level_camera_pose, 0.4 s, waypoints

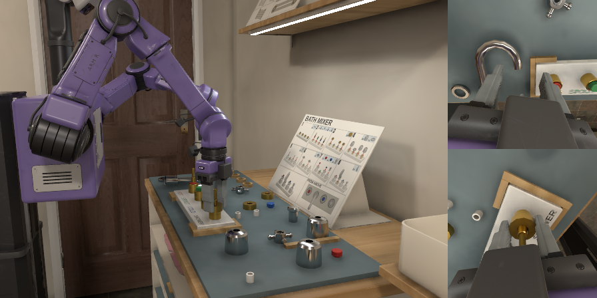R -27 324 998, 0 100 0, -61 1 -79, 40. L -64 271 1330, 0 100 0, 7 0 -100, 60. Base. Camera 395, 0 17 98, 100 1 0
R493581500500600500439501421040 L484568582500600500507500400060 B500500500

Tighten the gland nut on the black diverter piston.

R493581500501600500437501422051 L484568582500600501506501400060
